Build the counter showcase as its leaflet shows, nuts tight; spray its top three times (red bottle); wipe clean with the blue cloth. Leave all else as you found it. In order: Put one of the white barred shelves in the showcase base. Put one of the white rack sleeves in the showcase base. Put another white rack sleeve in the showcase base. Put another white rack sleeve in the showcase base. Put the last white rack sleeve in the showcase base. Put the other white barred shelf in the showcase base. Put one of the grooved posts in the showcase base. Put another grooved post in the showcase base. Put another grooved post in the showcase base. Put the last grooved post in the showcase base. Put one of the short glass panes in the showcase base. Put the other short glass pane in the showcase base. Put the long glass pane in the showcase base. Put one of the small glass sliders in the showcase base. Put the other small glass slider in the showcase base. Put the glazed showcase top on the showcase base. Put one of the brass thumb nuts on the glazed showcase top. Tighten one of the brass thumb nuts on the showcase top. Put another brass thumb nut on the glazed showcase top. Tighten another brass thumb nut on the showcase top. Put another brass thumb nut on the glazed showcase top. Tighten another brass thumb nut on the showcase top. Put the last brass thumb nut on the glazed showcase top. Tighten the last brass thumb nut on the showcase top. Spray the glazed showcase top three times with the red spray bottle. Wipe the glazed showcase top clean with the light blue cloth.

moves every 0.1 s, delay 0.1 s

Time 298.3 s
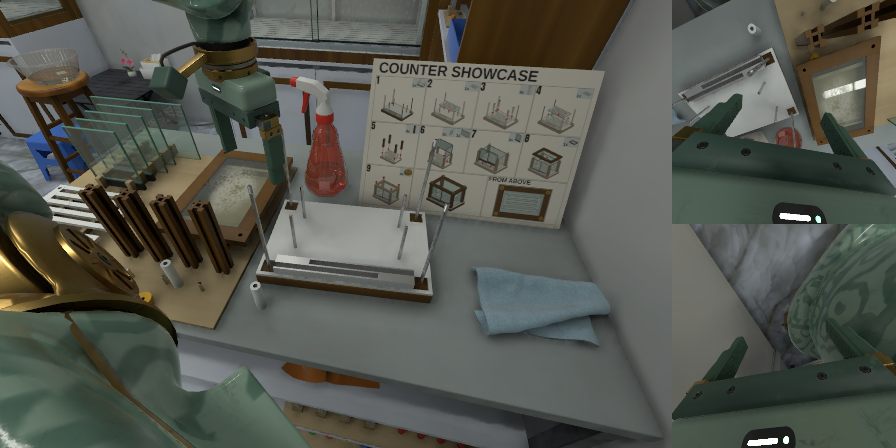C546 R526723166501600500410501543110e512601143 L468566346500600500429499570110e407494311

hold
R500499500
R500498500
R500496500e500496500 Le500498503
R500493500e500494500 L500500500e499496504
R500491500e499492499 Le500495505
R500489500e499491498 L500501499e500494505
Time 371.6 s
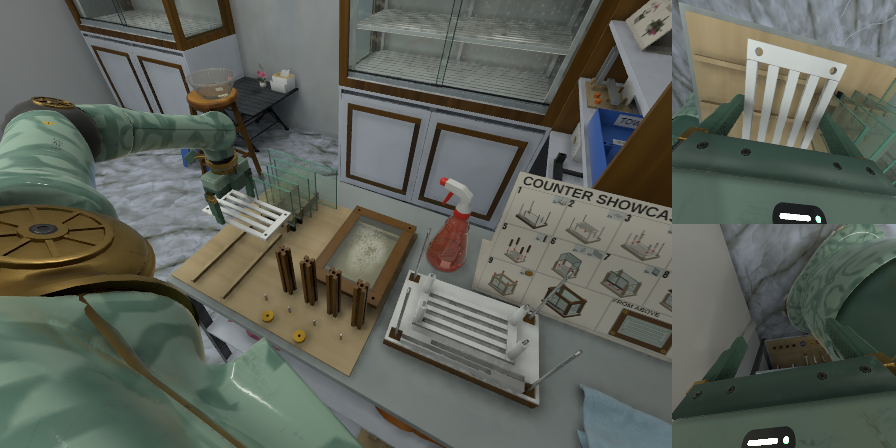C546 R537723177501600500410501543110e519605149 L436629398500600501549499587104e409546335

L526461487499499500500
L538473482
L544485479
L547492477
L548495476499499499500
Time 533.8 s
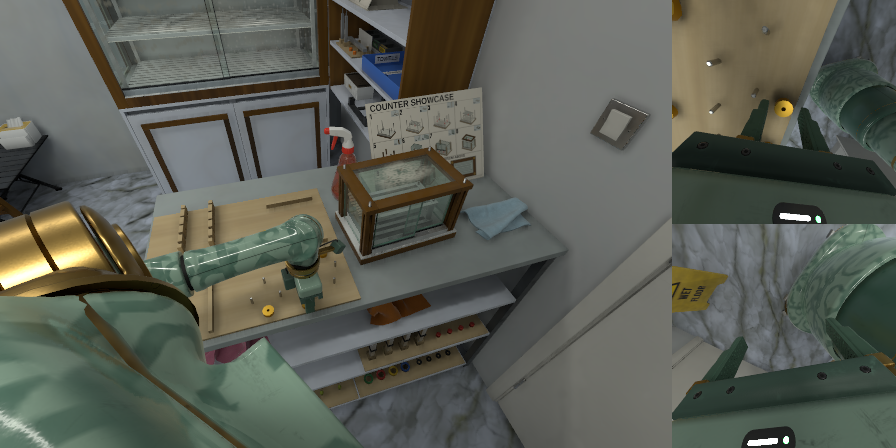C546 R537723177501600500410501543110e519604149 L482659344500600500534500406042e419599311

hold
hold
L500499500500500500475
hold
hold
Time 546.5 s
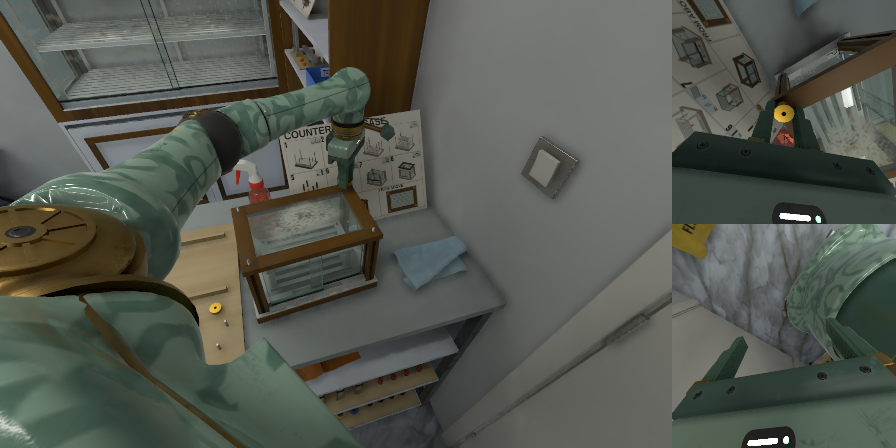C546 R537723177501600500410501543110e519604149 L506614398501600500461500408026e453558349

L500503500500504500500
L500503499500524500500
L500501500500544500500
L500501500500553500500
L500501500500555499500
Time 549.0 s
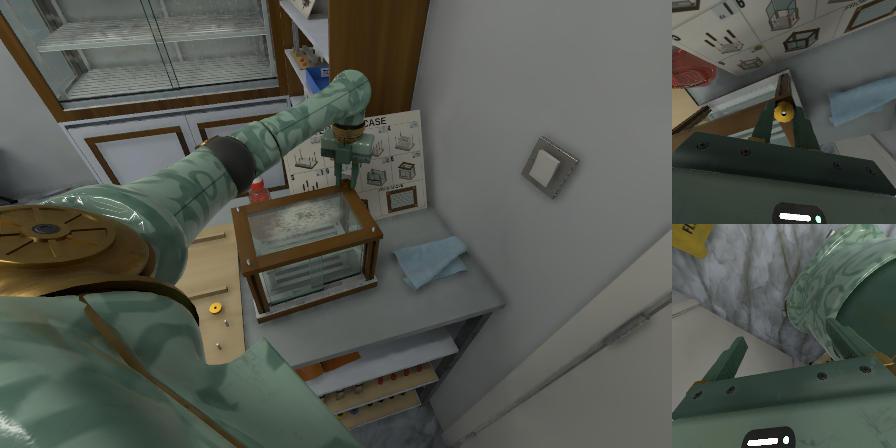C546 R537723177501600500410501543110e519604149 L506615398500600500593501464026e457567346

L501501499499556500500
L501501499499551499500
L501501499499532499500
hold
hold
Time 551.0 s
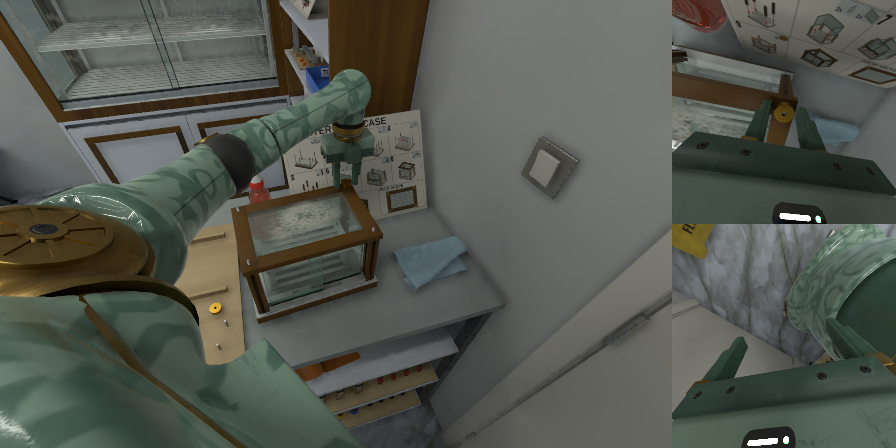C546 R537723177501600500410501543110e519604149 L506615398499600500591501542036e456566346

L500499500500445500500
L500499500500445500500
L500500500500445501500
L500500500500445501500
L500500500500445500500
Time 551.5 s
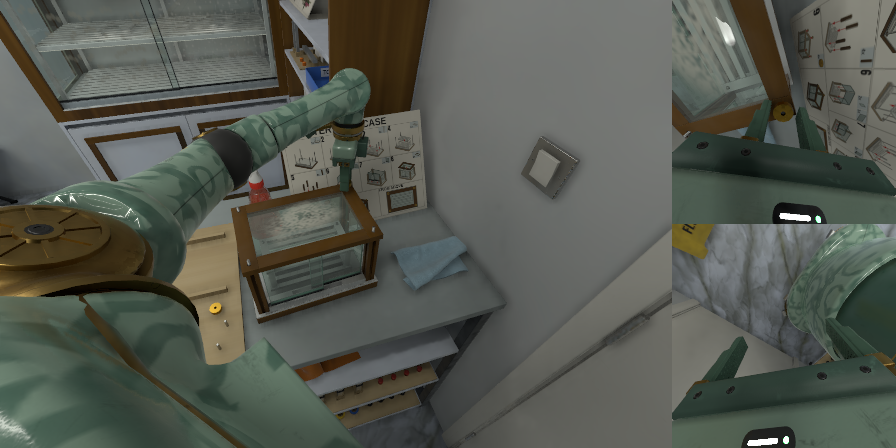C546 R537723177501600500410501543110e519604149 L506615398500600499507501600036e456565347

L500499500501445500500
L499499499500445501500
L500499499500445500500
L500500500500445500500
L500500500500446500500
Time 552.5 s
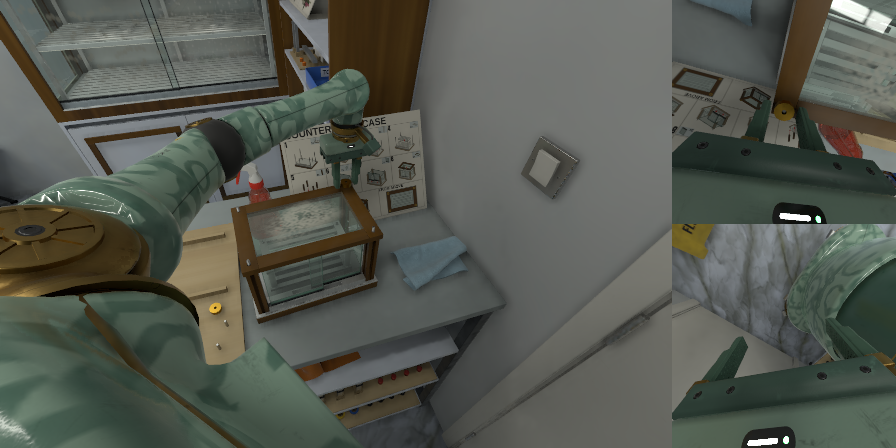C546 R537723177501600500410501543110e519604149 L506615398501600500411501455036e453561348

L500499500500445500500
L500500500500458500481
L500499500500480500500
hold
L500499501
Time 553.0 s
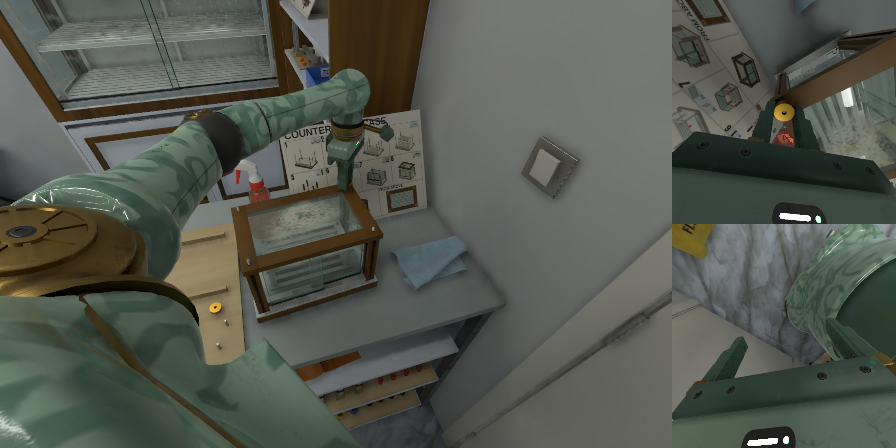C546 R537723177501600500410501543110e519604149 L506615398500600500462500408026e453559349

L500499501500513500500
L500499501500536500500
L500499501500551499500
L500499500500555499500
L500499500500556499500
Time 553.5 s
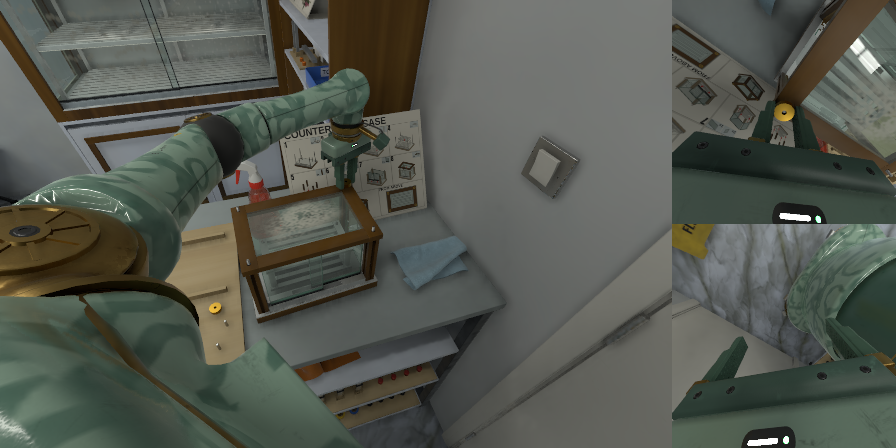C546 R537723177501600500410501543110e518604148 L506615398501600500419500442026e453560348

L500499500500556499500
L500499500500555499500
L500499500500555499500
L499499500500555499500
L499499500500555499500
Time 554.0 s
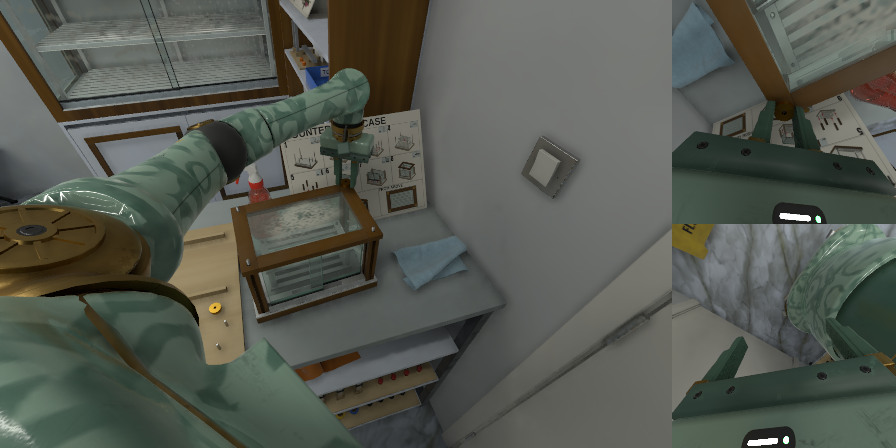C546 R537723177501600500410501543110e518604148 L506615398501600499410501543026e454562348

L499499500499555500500
L499499500499555500500
L499499500500555499500
L498499500500555499500
L498499500499555500500
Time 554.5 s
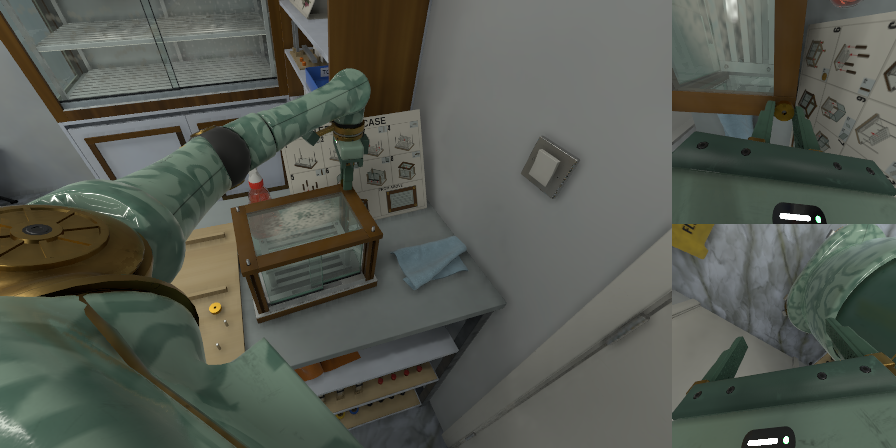C546 R537723177501600500410501543110e518604148 L506615398501600499504501600026e455564347

L498499500499555500500
L498500501499555500500
L498500501500555500500
L499500501500554500500
L499500501500555500500
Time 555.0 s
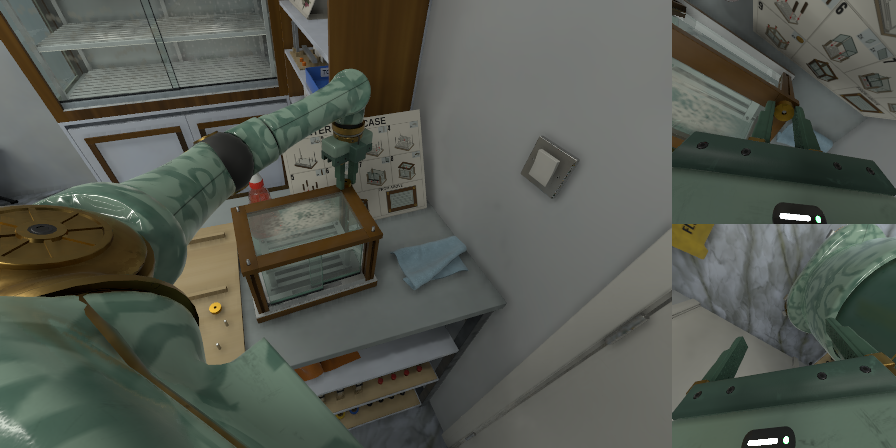C546 R537723178501600500410501543110e518604149 L506615398500600499589501546026e456566347

L499500501500555500500
L499500501500555499500
L499500501500555499500
L500500501500555499500
L500500501500555499500
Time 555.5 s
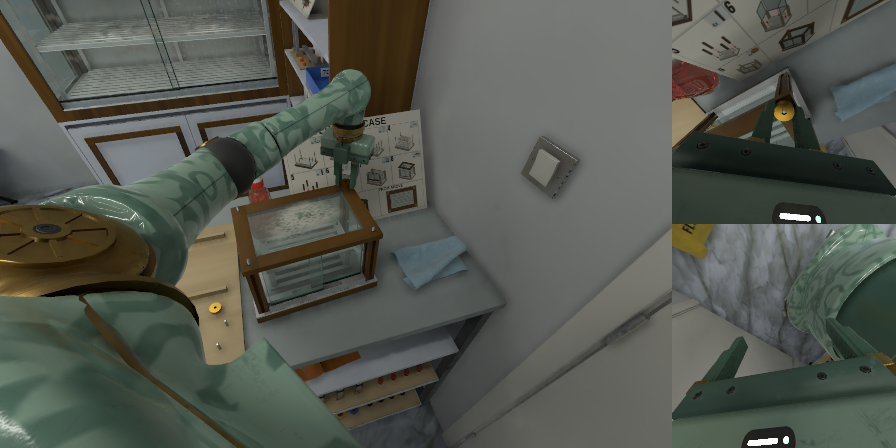C546 R537723177501600500410501543110e518604149 L506615398499600500589501454026e456568346

L500499501499555499500
L500499501499542499500
L501499501500520499500
hold
hold
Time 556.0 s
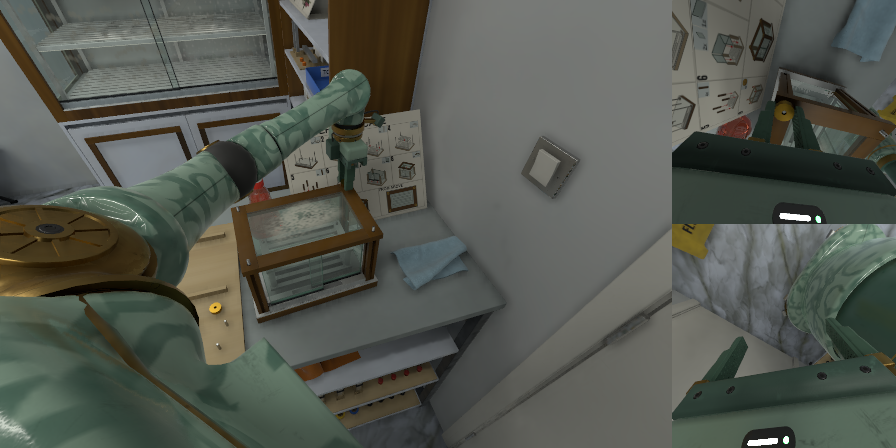C546 R537723177501600500410501543110e519604149 L506615398500600500537500407026e457569346

L501499501500499500510
hold
hold
L500500499
L500500499500496500500
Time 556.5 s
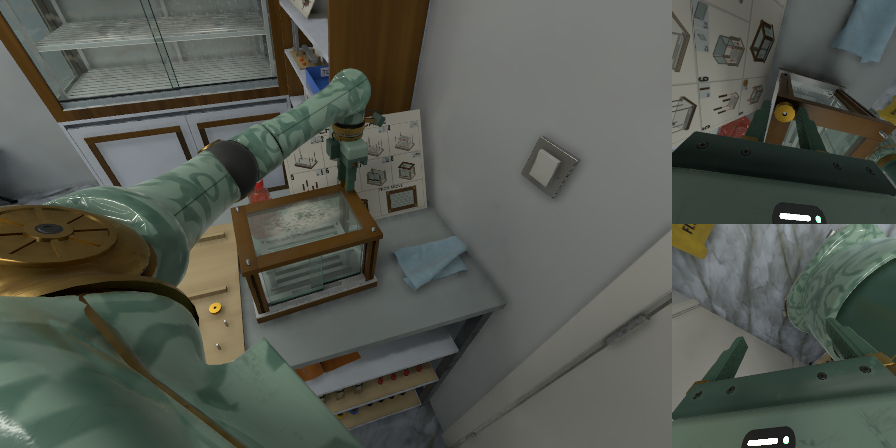C546 R537723177501600500410501543110e518604148 L506614398500600500538500407036e457569345

L500500500500477500500
L500500500501456500500
L499500500501447500500
L499499499500445500500
L500499499500445501500
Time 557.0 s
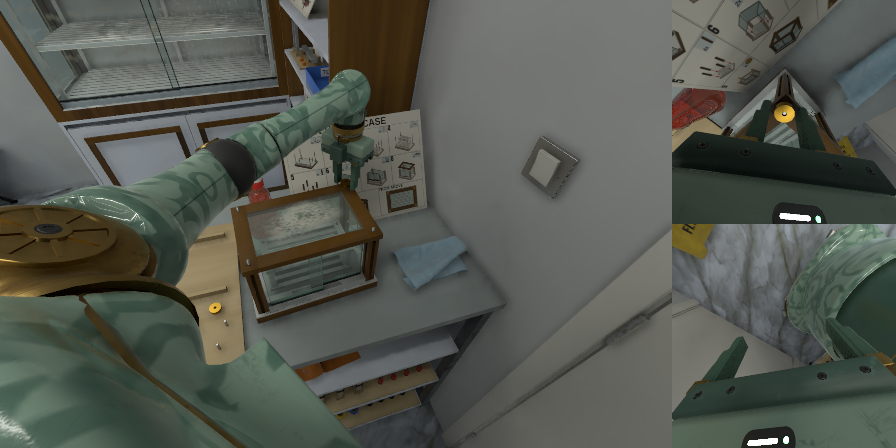C546 R537723177501600500410501543110e518604148 L506615398500600500587500451036e457568346

L500500500500445501500
L500499500500445500500
L500499500500445500500
L500500500500445501500
L500500500500445501500
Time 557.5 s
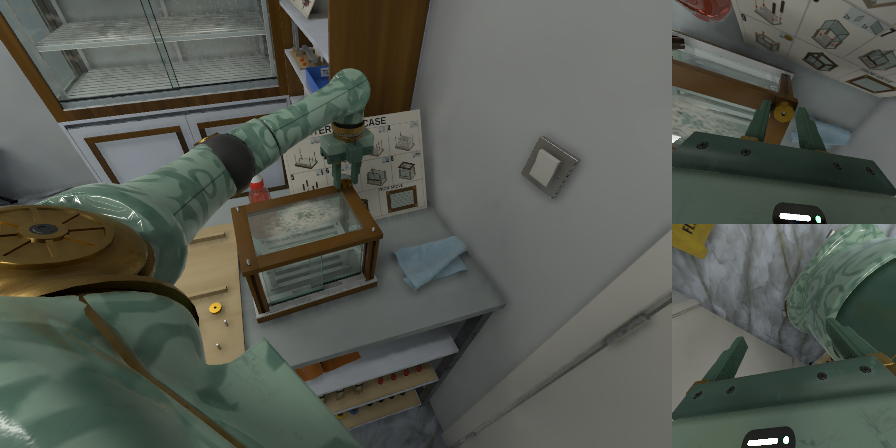C546 R537723177501600500410501543110e519604148 L506615398500600499586501552036e456566346

L500499500500445501500
L500499499501445500500
L500500499501445500500
L499500500500445501500
L500499500500445501500
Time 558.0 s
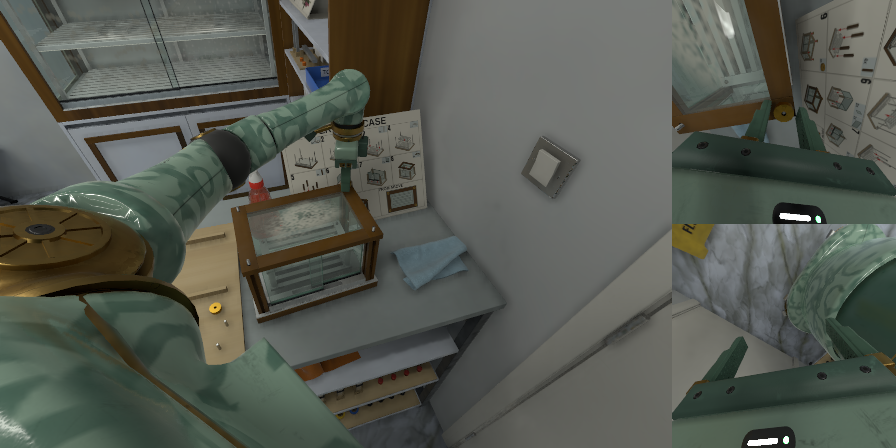C546 R537723177501600500410501543110e519604148 L506615398500600499497501600036e455565347

L500499500500445500500
L500499500500445500500e497493502
L500499500500445500500
L500500500500446500500
L500500500500446500500
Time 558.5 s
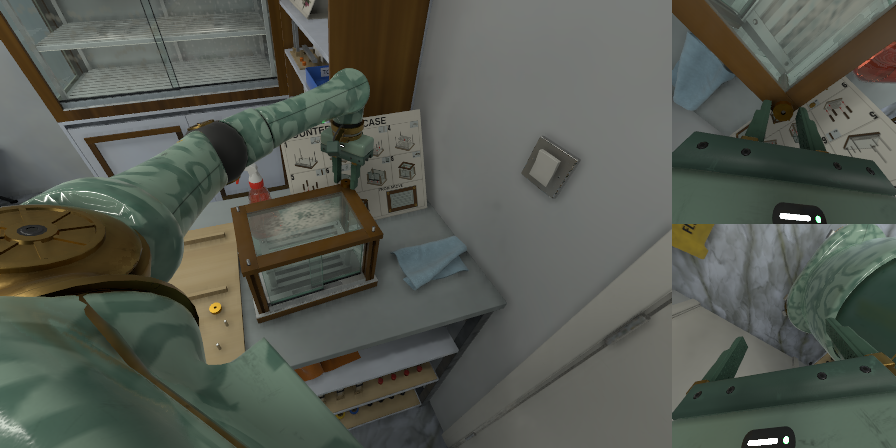C546 R537723177501600500410501543110e518604148 L506615398501600499407501537036e454562348

L499500500500445500500
L500499500501445500500
L500499500501445501500
L500499500500445501500
L500500500500445500500
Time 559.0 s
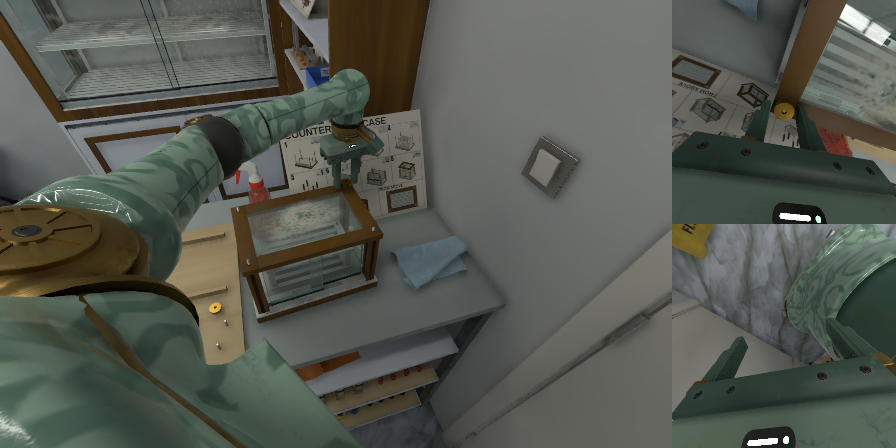C546 R537723177501600500410501543110e518604148 L506614398500600500416500446036e453560348

L500500499500449500481
L500499500500469500500
L500499501501489500500
hold
L500499501500505500500
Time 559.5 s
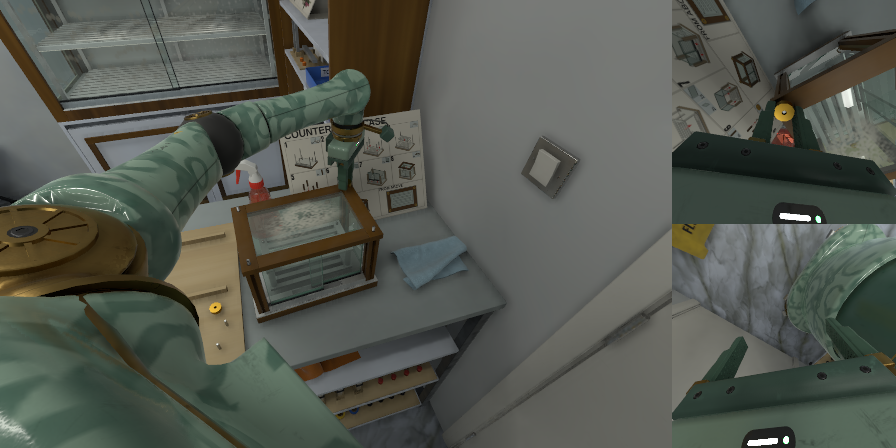C546 R537723177501600500410501543110e518604148 L506615398500600500462500407025e453559349

L500499501500524499500
L500499501500545499500
L500499501500554500500
L500499500500556500500
L500499500500556499500
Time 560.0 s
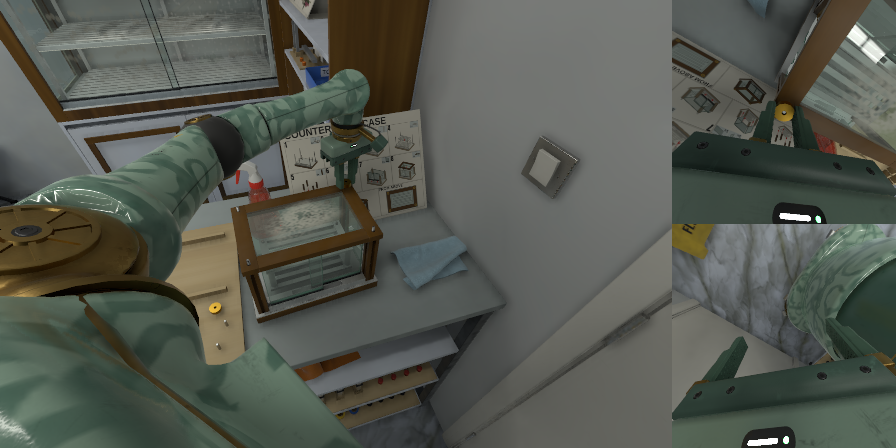C546 R537723177501600500410501543110e518604148 L506615398501600500413501451024e453560348

L500499500500556499500
L500499500500555500500
L499499500500555500500
L499499500499555499500
L499499500499555499500
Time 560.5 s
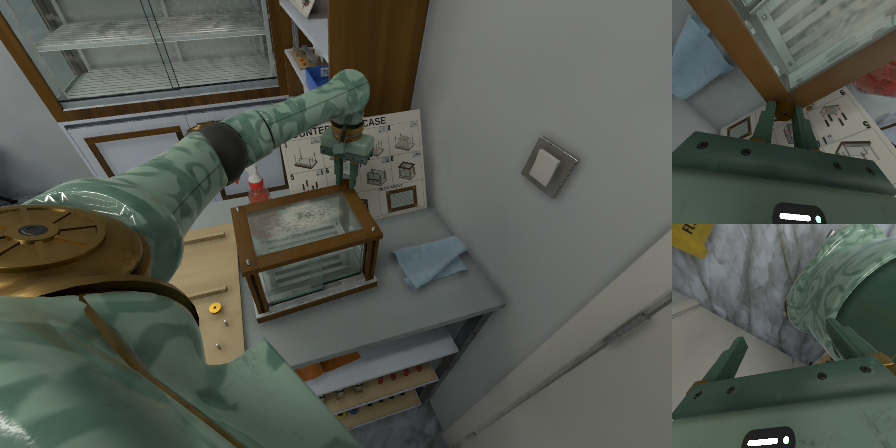C546 R537723177501600500410501543110e518604148 L506615398501600500415501553024e454562348

L499499500500555499500
L499499500500555499500
L499499500500555500500
L499499500500555500500
L499499500499555500500
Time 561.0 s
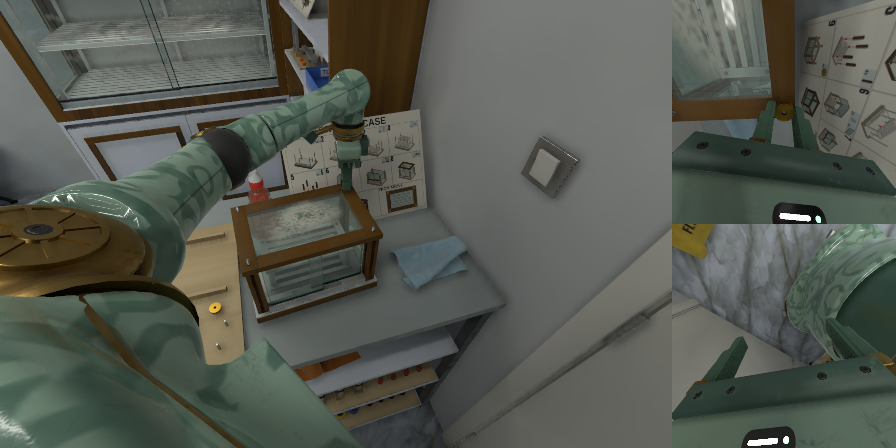C546 R537723177501600500410501543110e518604148 L506615398500600499504501600024e455564347

L499499500499555500500
L499499501499555500500
L499499501499555500500
L499499501500554499500
L499499501500554499500
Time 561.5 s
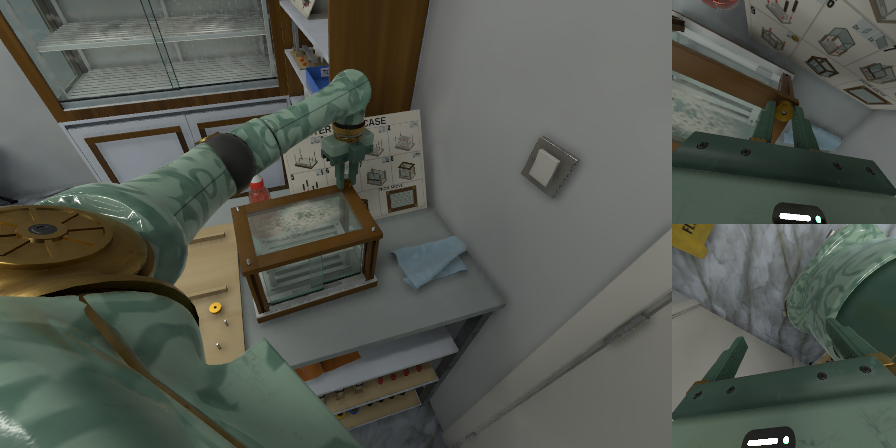C546 R537723177501600500410501543110e518604148 L506615398500600499593501536024e456566346

L499499501500555500500
L499499501500555500500
L500499501500555499500
L500499501500555499500
L500499501500555499500
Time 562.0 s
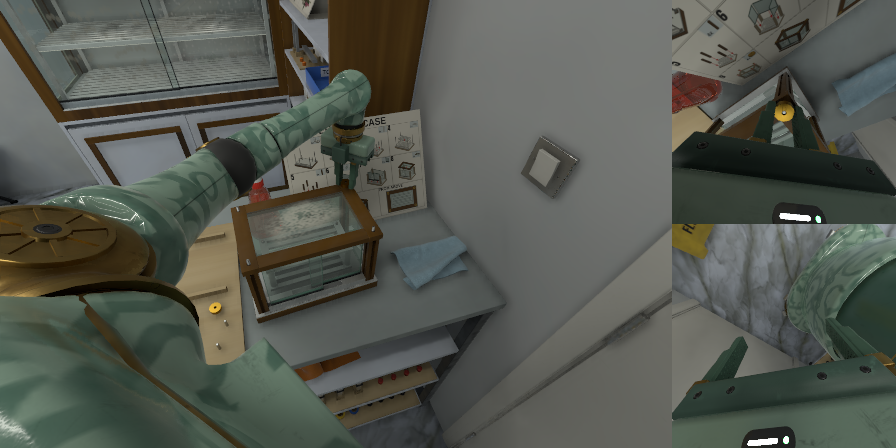C546 R537723177501600500410501543110e518604148 L506615398499600500584501445024e457568346

L500499501499551499500
L500499501499532499500
hold
hold
L500499501500500500500
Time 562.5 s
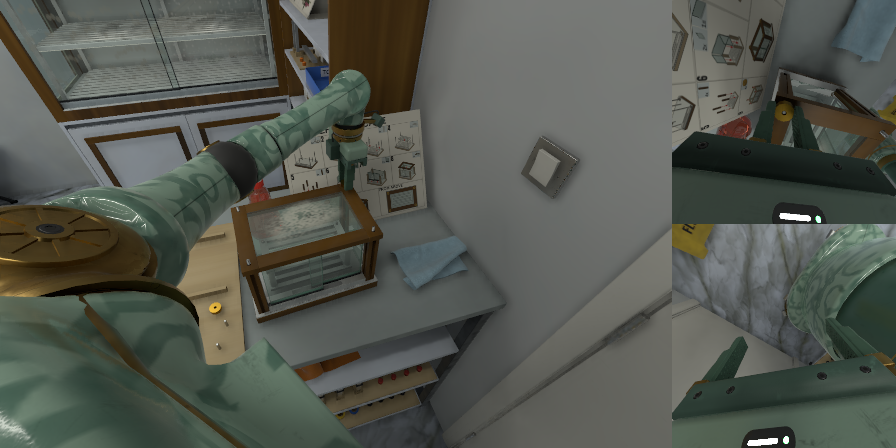C546 R537723177501600500410501543110e518604149 L506615398500600500538500407024e457569346

L500499501500500500512
hold
L501500500500496500500
L501500499500476500500
L500499499500455500500
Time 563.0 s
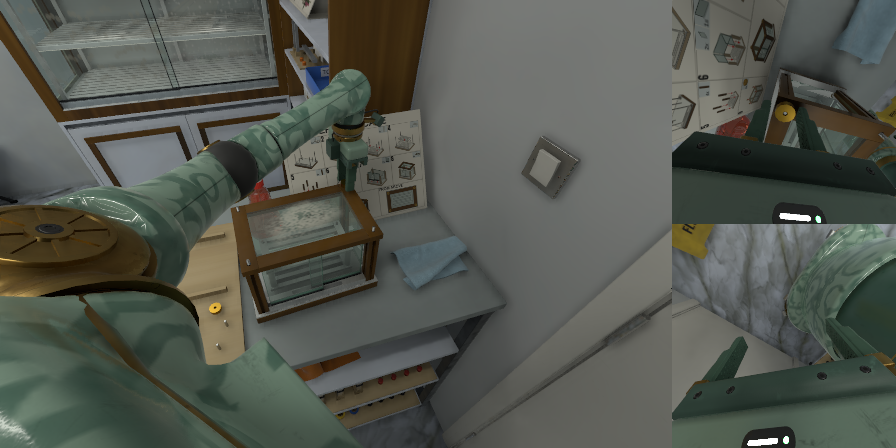C546 R537723177501600500410501543110e518604148 L506615398500600500552500414036e457569346

L499499499501447500500
L500500500501445501500
L500500500500445501500
L500500500500445500500
L500499500500445500500
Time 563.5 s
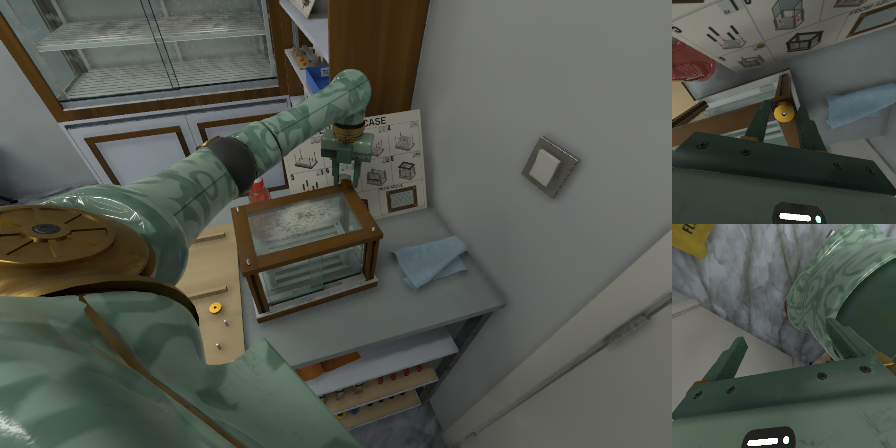C546 R537723177501600500410501543110e518604148 L506615398499600500600501491036e457567346

L500499499500445500500
L499500499500445501500
L499500500500445501500
L500499500500445501500
L500499500500445500500
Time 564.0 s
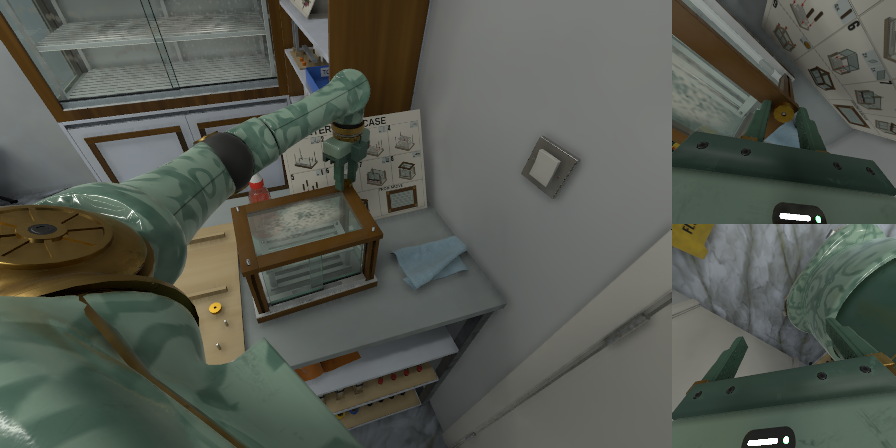C546 R537723177501600500410501543110e518604148 L506615398500600499557501582036e456566347

L500499500501445500500
L500500500500445501500e498492502
L500500500500445501500
L500499500500446500500
L500500499500446500500
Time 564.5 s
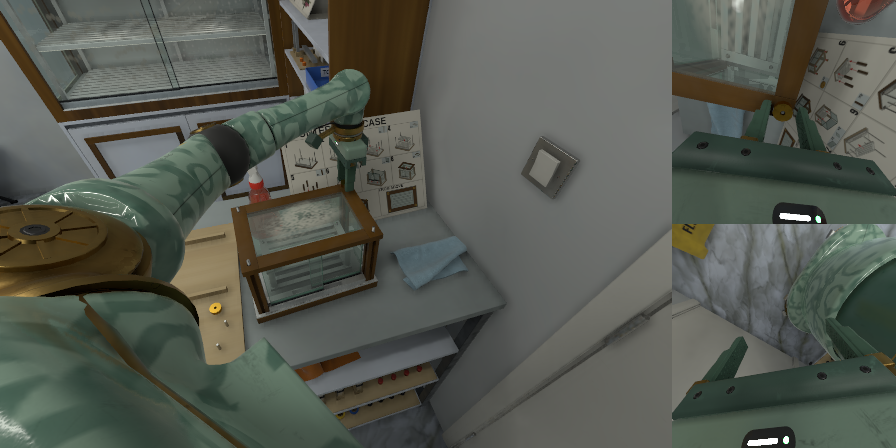C546 R537723177501600500410501543110e518604148 L506615398501600499447501585036e455563348

L500499500500445500500
L500499500500445500500
L500499500500445501500
L500500500500445501500
L500500500501445500500
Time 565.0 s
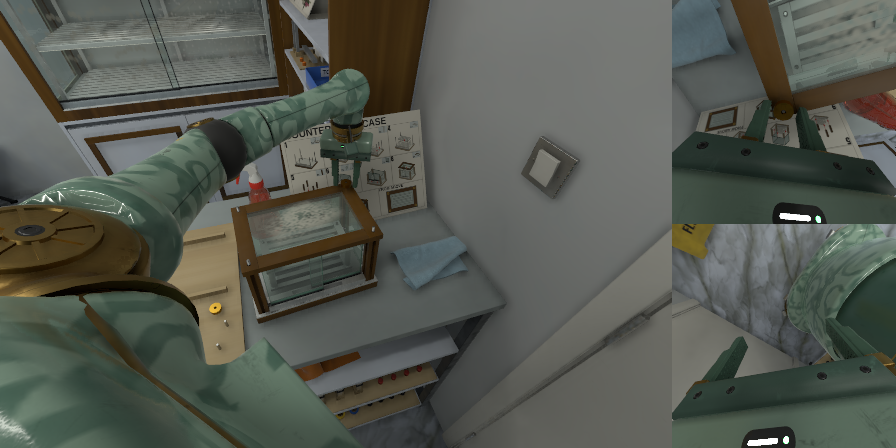C546 R537723177501600500410501543110e519604149 L506615398501600499400501506036e454561348

L500499500501445500500
L499499500500445500500
L500499500500445500500
L500500499500449500480
L500500499500469500500
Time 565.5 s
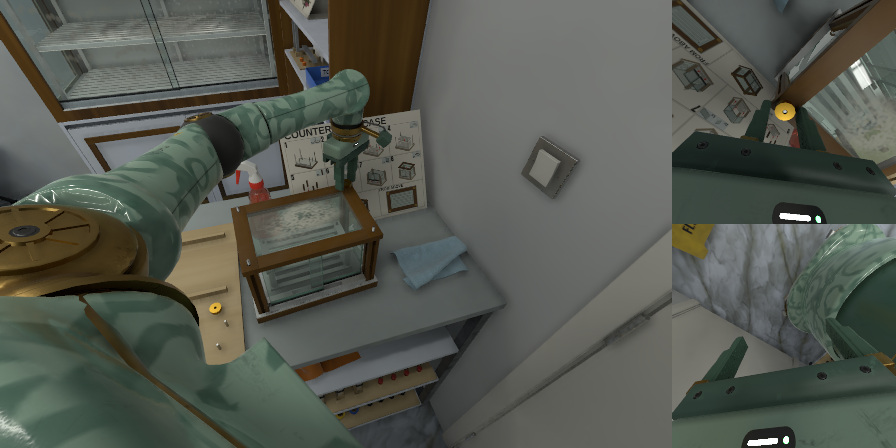C546 R537723177501600500410501543110e519604148 L506615398501600500453500412031e453559348

L500499500500490500500
hold
L500499501500504500500
L500499501500523500500
L501499500500545500500
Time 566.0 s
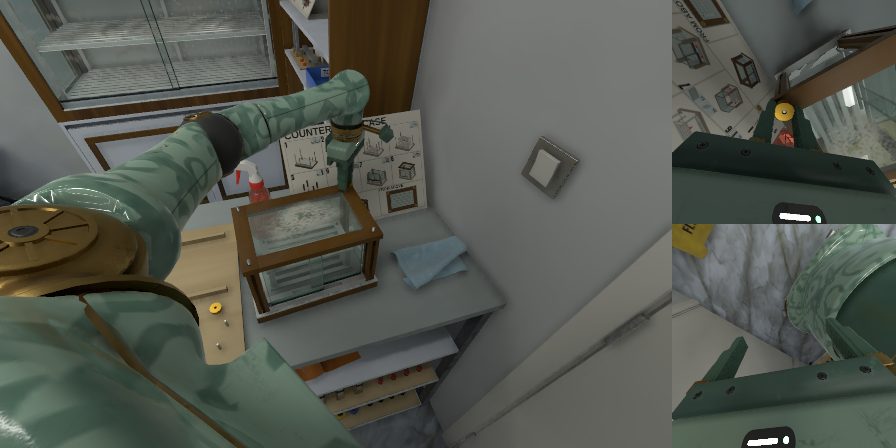C546 R537723177501600500410501543110e519604149 L506615398501600500455500411024e453559349

L501499500500554500500
L500499500500555499500
L500499500500555499500
L500499499500555500500
L500499499500554500500
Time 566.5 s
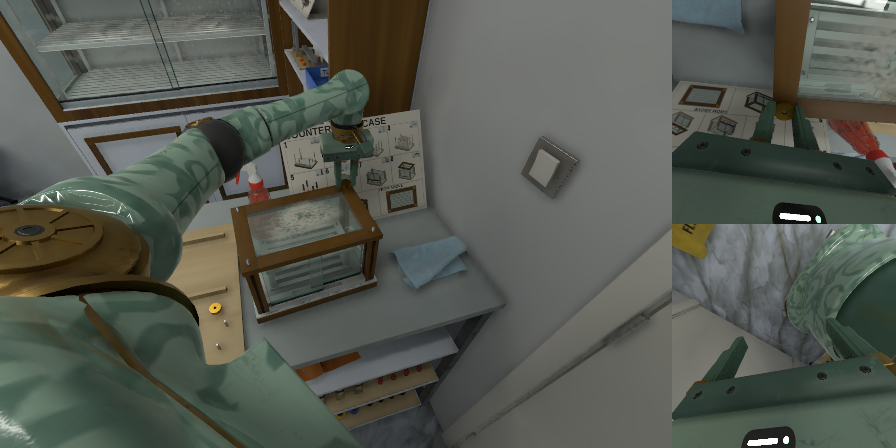C546 R537723177501600500410501543110e518604148 L506615398501600500400501492024e453561348

L500499499499554499500
L499499499499555499500
L499499499499555500500
L499499499499555500500
L498499499499555500500
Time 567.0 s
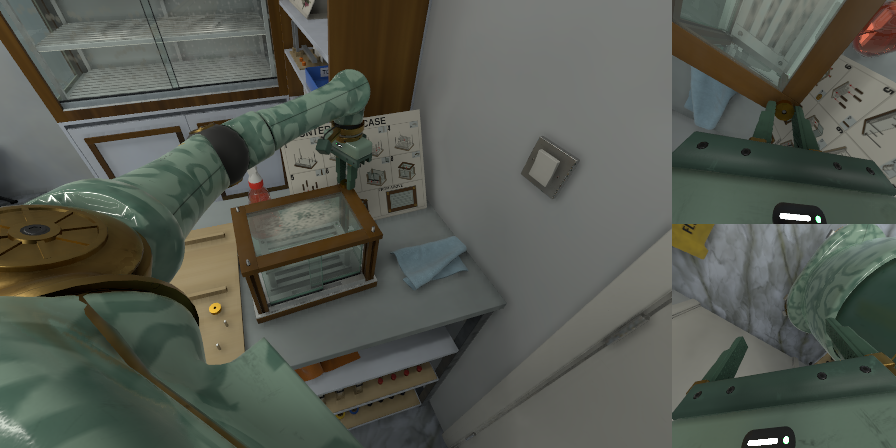C546 R537723177501600500410501543110e518604148 L506615398500600499452501588024e455564347

L498499500499554499500
L498499500499554499500
L498499500499555500500
L498499500500555500500
L498500501500555500500
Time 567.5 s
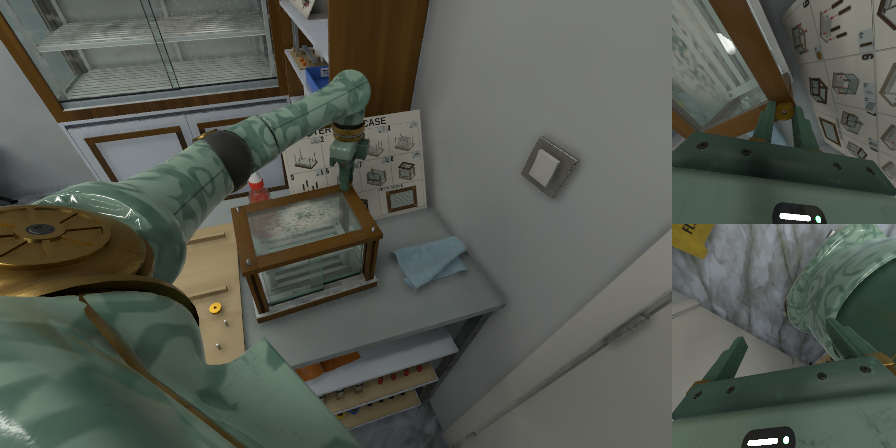C546 R537723177501600500410501543110e518604149 L506615398500600499543501590024e456565347

L498500501500555500500
L498500501500556500500
L500500500500557500500
L500500499500557500500
L500500499500552500500
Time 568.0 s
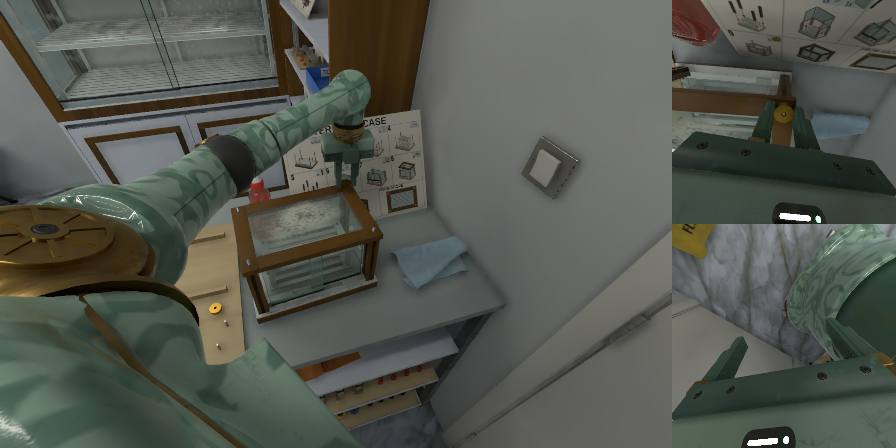C546 R537723177501600500410501543110e519604148 L506615398500600500600500508025e456567346

L499500500500532500500
L499499500500512500500
hold
hold
L499499500500516500500
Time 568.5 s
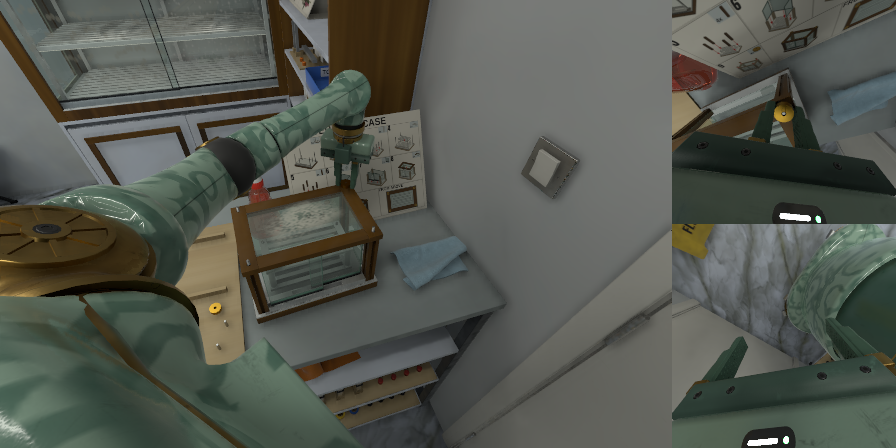C546 R537723177501600500410501543110e518604148 L506615398500600500596500471026e456568346

L499499500500528500500
L499500499500520500500
hold
L499500500
hold
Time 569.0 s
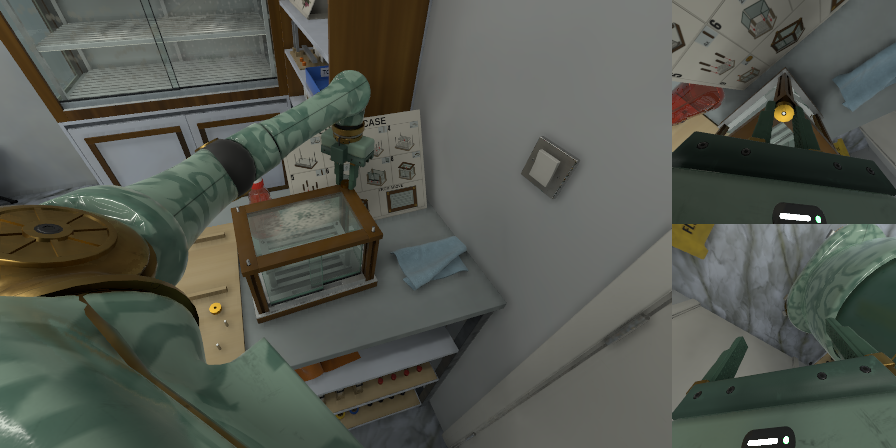C546 R537723177501600500410501543110e518604148 L506615398500600500584500446025e456568346

L499500500500500501517
hold
L500499500500500500500
hold
L501497499
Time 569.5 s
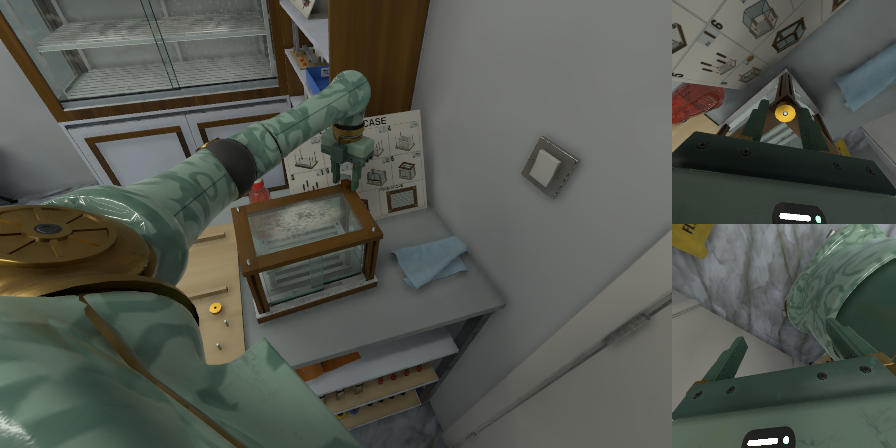C546 R537723177501600500410501543110e519604148 L506615398499600500584501446042e457568346

L500488499
L500477500
L500468500
L500464500
L500469500
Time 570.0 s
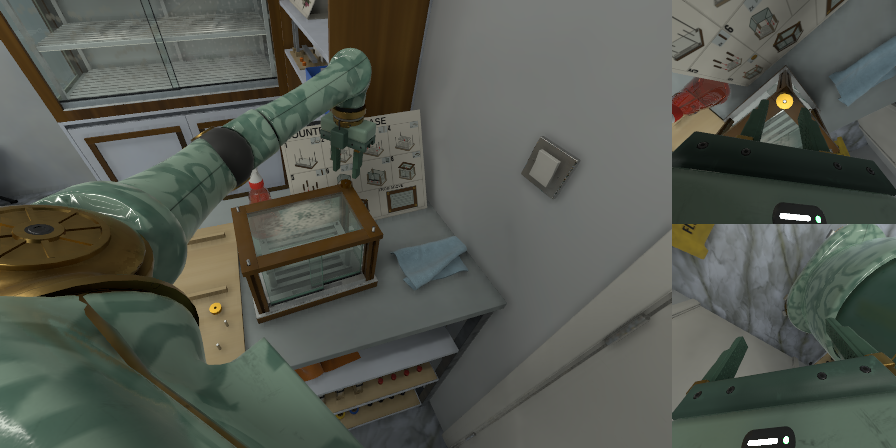C546 R537723177501600500410501543110e519604148 L506604398500600501584501446042e456564347

L500479500499500500500
L500489500
hold
hold
hold
B500500501
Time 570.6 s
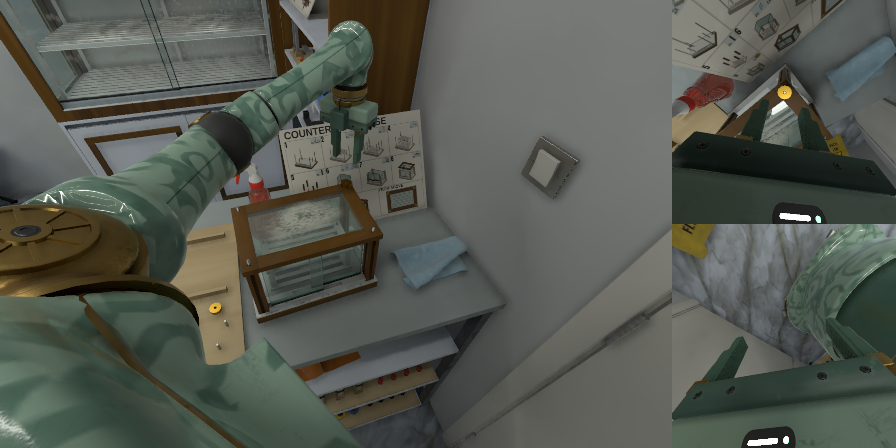C546 R537723177501600500410501543110e519604148 L506596398500600500584500446042e457559348

B500499508
B501497520
B502495534
B502494547
B502493557
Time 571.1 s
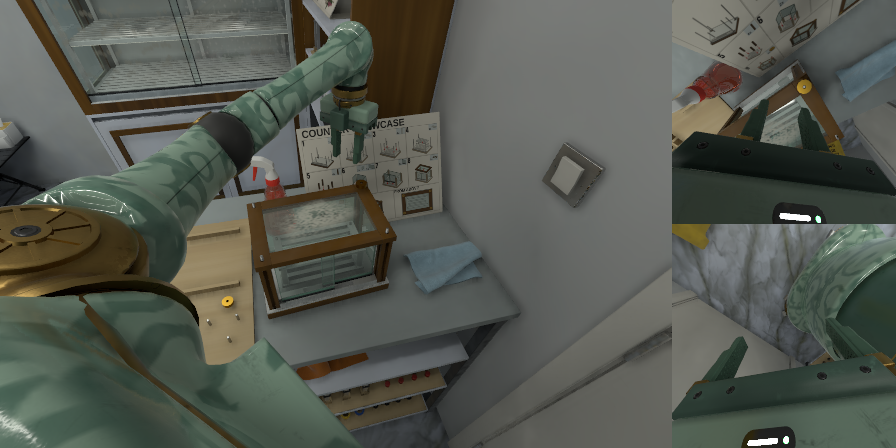C546 R537723177501600500410501543110e518604148 L506596398499600500584500446042e457559348

B502492565
B502491570
B503490572
B503491570
B502492565
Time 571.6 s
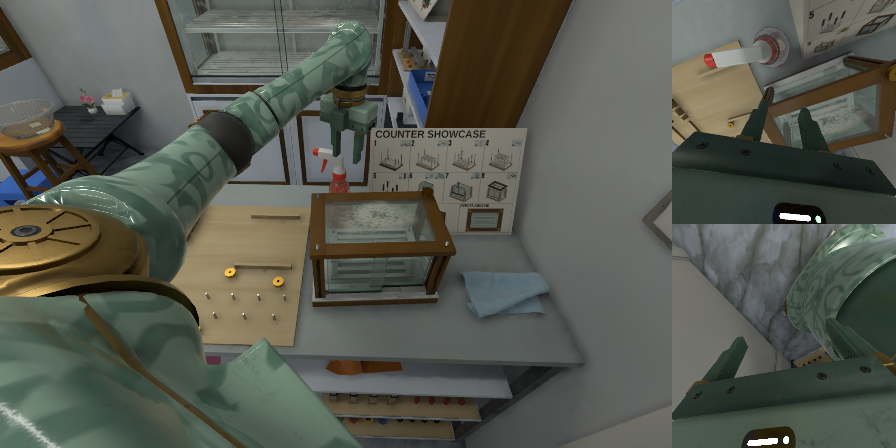C546 R537723177501600500410501543110e516604148 L506596399500600500584500446042e460559350

B502493557
B502494547
B501495534
B500497519
hold
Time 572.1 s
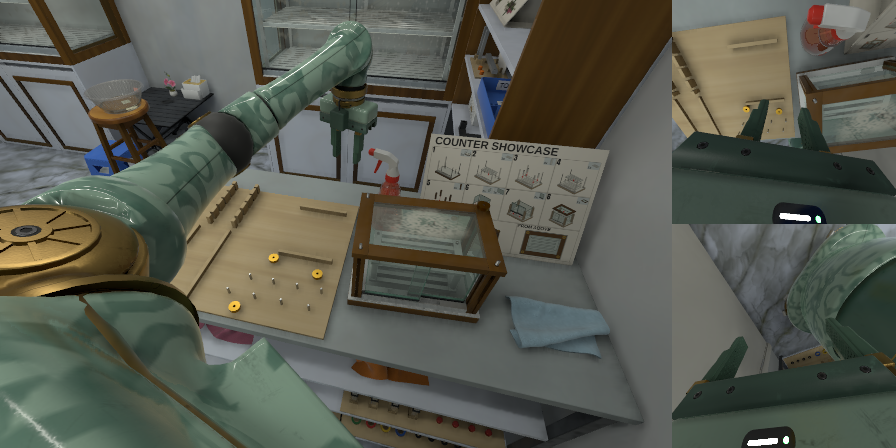C546 R537723177501600500410501543110e518604149 L506596398500600500584500446042e457559349

hold
hold
hold
hold
hold
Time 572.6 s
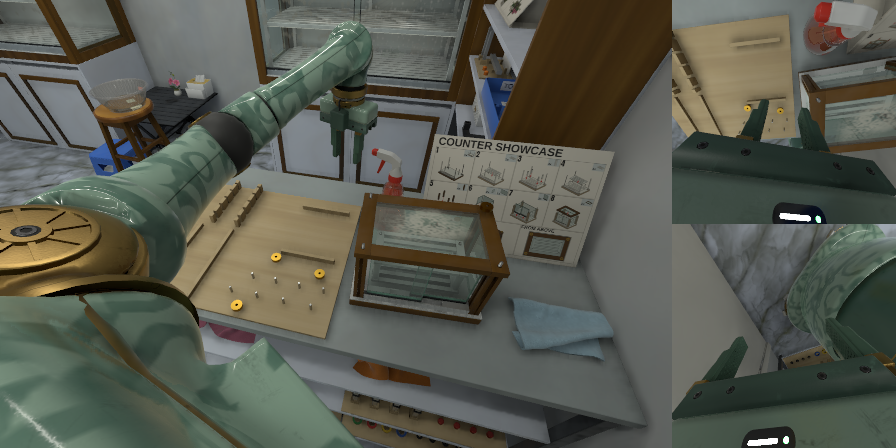C546 R537723177501600500410501543110e519604149 L506596398500600500584500446042e457559348

hold
hold
Le495491502
Le491484503
Le492483503
L499499501e494482503
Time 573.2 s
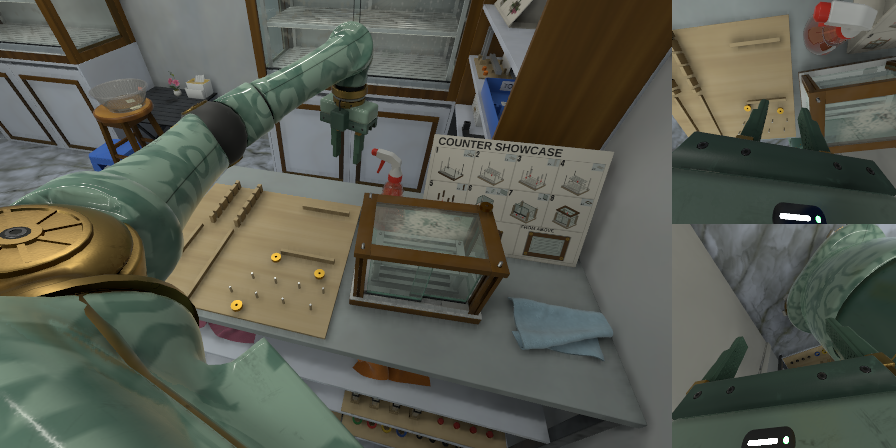C546 R537723177501600500410501543110e519604149 L506596398499600500584501446042e455556349

Le494483502
Le494483501
Le496483501
L499498500e496484500
Le497485500
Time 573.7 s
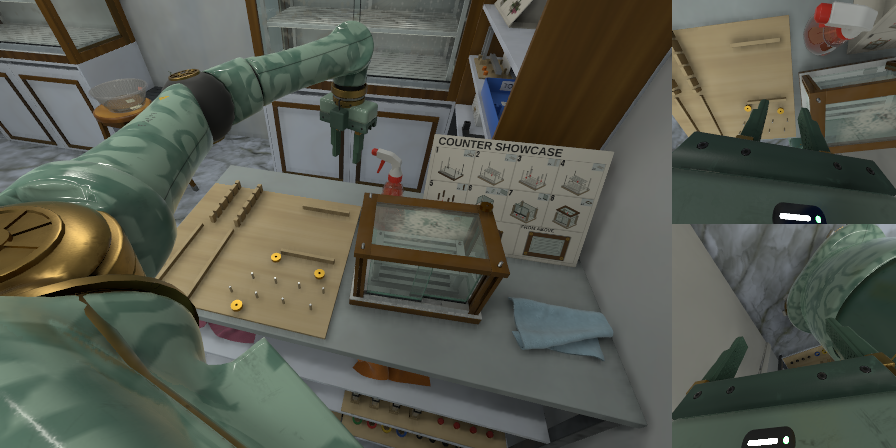C546 R537723177501600500410501543110e518604148 L506596398499600500584500446042e452546350

L500499500e499484500
Le500490500
L500499500
hold
L500500500501499500500
